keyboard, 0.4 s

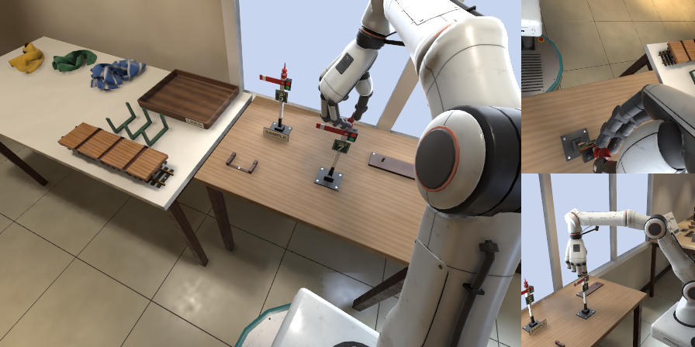R 250 450 532, 41 91 10, -88 42 -23, 14, tips 21 50 175, 33 84 176, 9 88 177, -14 57 90, -30 56 81. Base. Camera 738, 0 80 60, 100 0 0

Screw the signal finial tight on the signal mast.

> d1 w2 e36 x14 thumb 0 5 -2 index 0 -1 0 middle -1 -2 -1 ring -1 1 -6 little 0 2 -5
